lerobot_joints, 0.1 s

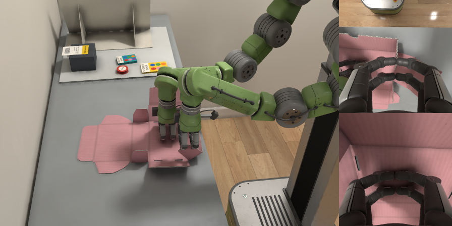R joints -23 24 13 67 133 130 66, 548 -2 -6, 2 0 -100, 1 100 1, 1, tips 18 -9 124, 18 7 124, -18 8 125, -18 -9 125. L joints -8 -15 70 58 123 143 41, 496 138 77, 5 0 -100, 1 100 0, 0, tips 18 7 130, 18 -6 130, -18 -7 129, -18 7 130. Torso joints 703. Base. Camera 668 1069 987, -9 -77 -63, -99 12 0
{"right_j1.pos": -22.7, "right_j2.pos": 24.2, "right_j3.pos": 12.7, "right_j4.pos": 67.5, "right_j5.pos": 132.9, "right_j6.pos": 129.9, "right_j7.pos": 66.4, "right_grip.pos": 0, "right_thumb_x.pos": 18.4, "right_thumb_y.pos": -9.1, "right_thumb_z.pos": 124.4, "right_index_x.pos": 18.4, "right_index_y.pos": 7.5, "right_index_z.pos": 124.5, "right_middle_x.pos": -18.4, "right_middle_y.pos": 8.3, "right_middle_z.pos": 125.2, "right_ring_x.pos": -18.4, "right_ring_y.pos": -9.0, "right_ring_z.pos": 125.1, "left_j1.pos": -8.3, "left_j2.pos": -14.8, "left_j3.pos": 69.8, "left_j4.pos": 58.3, "left_j5.pos": 123.2, "left_j6.pos": 143.3, "left_j7.pos": 41.3, "left_grip.pos": 0, "left_thumb_x.pos": 18.0, "left_thumb_y.pos": 7.5, "left_thumb_z.pos": 130.3, "left_index_x.pos": 18.4, "left_index_y.pos": -5.5, "left_index_z.pos": 130.4, "left_middle_x.pos": -18.4, "left_middle_y.pos": -7.1, "left_middle_z.pos": 129.4, "left_ring_x.pos": -18.4, "left_ring_y.pos": 6.8, "left_ring_z.pos": 129.5, "t1.pos": 703.4, "forward.pos": 0.0, "left.pos": 0.0, "turn_left.pos": 0.0}

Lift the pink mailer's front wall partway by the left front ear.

{"right_j1.pos": -22.7, "right_j2.pos": 24.1, "right_j3.pos": 11.0, "right_j4.pos": 66.6, "right_j5.pos": 134.6, "right_j6.pos": 127.3, "right_j7.pos": 67.8, "right_grip.pos": 10, "right_thumb_x.pos": 18.4, "right_thumb_y.pos": -14.4, "right_thumb_z.pos": 130.1, "right_index_x.pos": 18.4, "right_index_y.pos": 13.9, "right_index_z.pos": 130.0, "right_middle_x.pos": -18.4, "right_middle_y.pos": 14.2, "right_middle_z.pos": 129.8, "right_ring_x.pos": -18.4, "right_ring_y.pos": -14.2, "right_ring_z.pos": 129.7, "left_j1.pos": -7.8, "left_j2.pos": -5.4, "left_j3.pos": 62.5, "left_j4.pos": 58.3, "left_j5.pos": 127.6, "left_j6.pos": 136.4, "left_j7.pos": 45.6, "left_grip.pos": 0, "left_thumb_x.pos": 18.0, "left_thumb_y.pos": 5.5, "left_thumb_z.pos": 129.3, "left_index_x.pos": 18.4, "left_index_y.pos": -2.5, "left_index_z.pos": 128.5, "left_middle_x.pos": -18.4, "left_middle_y.pos": -6.0, "left_middle_z.pos": 129.2, "left_ring_x.pos": -18.4, "left_ring_y.pos": 4.7, "left_ring_z.pos": 129.2, "t1.pos": 702.3, "forward.pos": -0.1, "left.pos": 0.0, "turn_left.pos": 0.0}
